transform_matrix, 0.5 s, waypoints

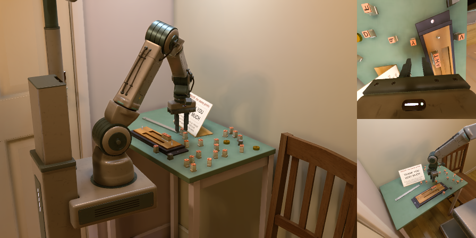R 453 225 71, -2 0 -100, -99 10 2, 28. Base. Camera -496 -1549 843, 44 83 -34, 88 -47 0
matrix: -0.100 -0.995 -0.019 0.453 -0.995 0.101 -0.003 0.225 0.004 0.018 -1.000 0.071; gripper: 0.028
base: 0.000 0.000 0.000

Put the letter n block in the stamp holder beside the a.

matrix: -0.642 -0.765 -0.038 0.617 -0.766 0.642 0.024 0.170 0.006 0.044 -0.999 0.068
